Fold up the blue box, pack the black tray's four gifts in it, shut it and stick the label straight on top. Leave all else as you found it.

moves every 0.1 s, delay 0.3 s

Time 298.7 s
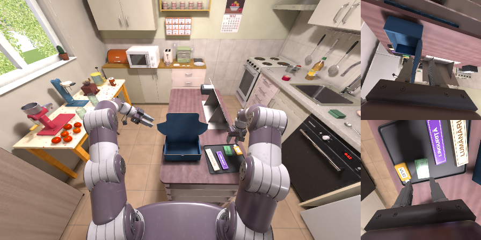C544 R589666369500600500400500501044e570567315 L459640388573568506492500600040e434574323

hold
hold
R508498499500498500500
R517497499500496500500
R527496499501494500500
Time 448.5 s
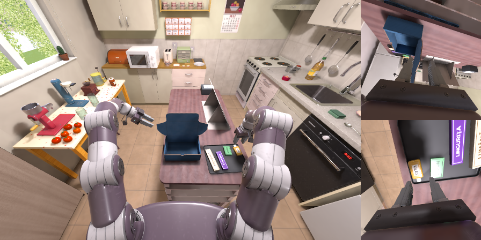C544 R600667369501600501400501492044e576570316 L459640388573568506492500600040e434576323

R488501499500503501500
R496505499500501501500
R500505499
hold
hold
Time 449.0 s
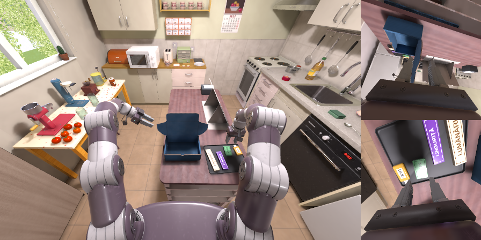C544 R588666369500600500400500503044e570567316 L459640388573568506492500600040e435576323

hold
R508497498500498500500
R517497498501496500500
R526496499501494500500
R531495499501492499500
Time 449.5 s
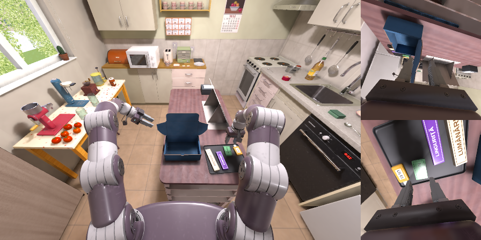C544 R588668369500600500400500503044e570568316 L459640388573568506492500600040e434576323

R529495499501492499500
R522497498501494499500
R512502498
R504506499
hold
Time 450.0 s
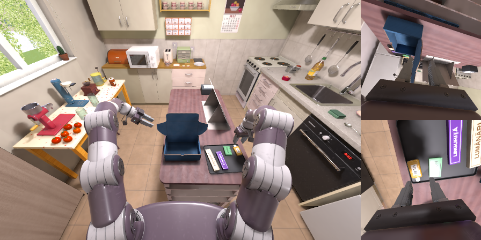C544 R602666369500600501400500490044e576569315 L459640388573568506492500600040e434576323

hold
R499499499
hold
R498499499
R492498499500502500500
R483497499499504500500
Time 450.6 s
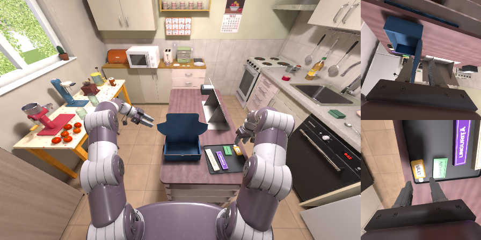C544 R604668368501600502401501489044e578571316 L459640388573568506492500600040e434576323

R474496499499506501500
R468496500499507501500
R471495500499507500500
R477497499499506500500
R487501499500503501500
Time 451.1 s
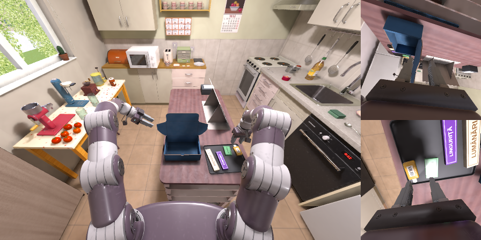C544 R596667369500600501400500496044e574569316 L459640388573568506492500600040e434576323

R496506499
R500505499
hold
hold
hold
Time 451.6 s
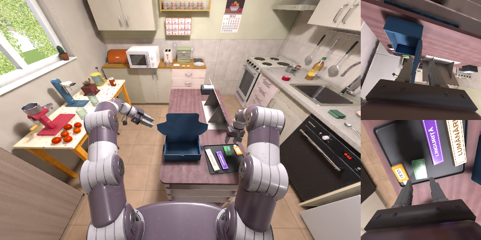C544 R588668369500600500400500503044e569568316 L459640388573568506492500600040e434576323

R508498499500498500500
R518497499501496500500
R527496498501494499500
R531495498501492499500
R529496498501493499500
R523497499501494499500
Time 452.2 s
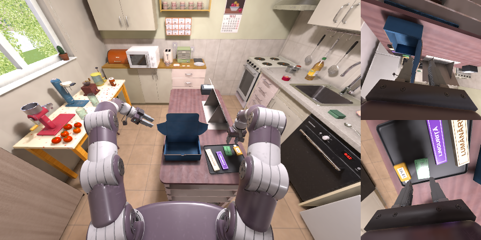C544 R591667369500600500400500500044e571568316 L459640388573568506492500600040e434576323

R513501499
R504505499
R500504499
R499501499
hold
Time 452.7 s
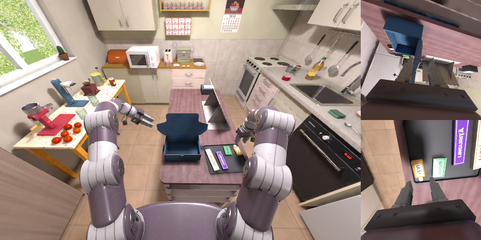C544 R604666369501600501401501488044e577570316 L459640388573568506492500600040e434576323

hold
R491498499500502501500
R482497499500504501500
R474495499499506500500
R469495499499508500500
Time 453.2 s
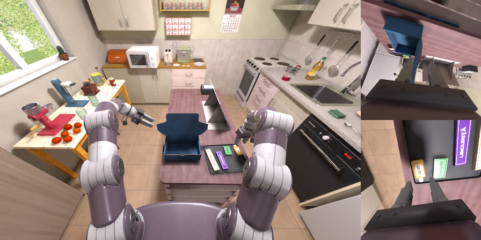C544 R604668369501600501401501489044e578571316 L459640388573568506492500600040e434576323

R470495500499508501500
R477497499499506501500
R488501499
R496506499
hold
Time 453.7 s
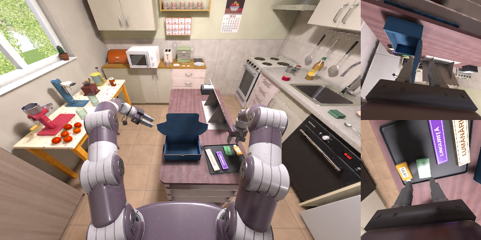C544 R590666369500600500400500501044e571568316 L459640388573568506492500600040e434576323

R500501499
hold
hold
R508498498501498500500
R518497499501496500500
R527496499501494499500
